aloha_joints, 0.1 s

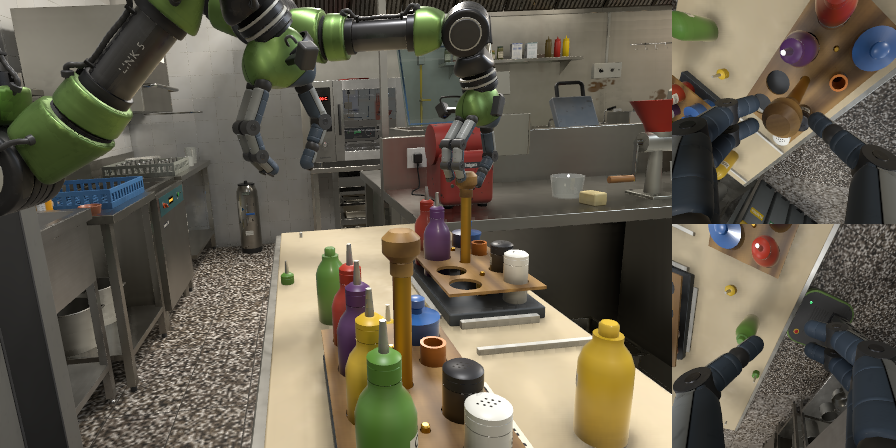R joints 7 -5 140 22 -100 155, 416 -222 1183, 0 0 -100, -88 -47 0, 38, tips 0 -28 145, 12 27 147, -12 26 146. L joints -22 58 30 -19 -74 -123, 719 -34 1120, -23 -16 -96, 81 51 -28, 45, tips 0 31 145, 12 -31 147, -12 -31 146. Torso joints 827. Base. Camera 415 -814 1238, 9 97 -23, 99 -11 -5
[-0.384, 1.014, 0.529, -0.339, -1.297, -2.140, 0.36, 0.000, 0.031, 0.145, 0.012, -0.031, 0.147, -0.012, -0.031, 0.146, 0.124, -0.094, 2.450, 0.386, -1.740, 2.713, 0.30, 0.000, -0.028, 0.145, 0.012, 0.027, 0.147, -0.012, 0.026, 0.146, 0.827, 0.000, 0.000, 0.000]

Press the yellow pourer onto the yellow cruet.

[-0.384, 1.015, 0.529, -0.339, -1.297, -2.140, 0.37, 0.000, 0.032, 0.145, 0.012, -0.031, 0.147, -0.012, -0.031, 0.146, 0.124, -0.094, 2.450, 0.386, -1.740, 2.713, 0.30, 0.000, -0.028, 0.145, 0.012, 0.027, 0.147, -0.012, 0.027, 0.147, 0.827, 0.000, 0.000, 0.000]
